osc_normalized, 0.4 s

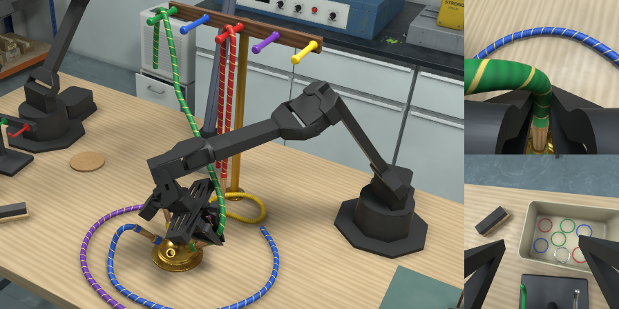R 322 -481 195, 52 16 -84, 11 -99 -11, 66. L 354 179 85, -22 52 -82, 97 5 -23, 7. Camera 1164 497 862, -78 -29 -55, -38 93 5

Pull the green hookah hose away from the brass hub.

[0.000, 0.000, 0.000, 0.000, 0.000, 0.000, -1.00, 0.000, 0.000, 0.000, 0.000, 0.000, 0.000, -0.38]
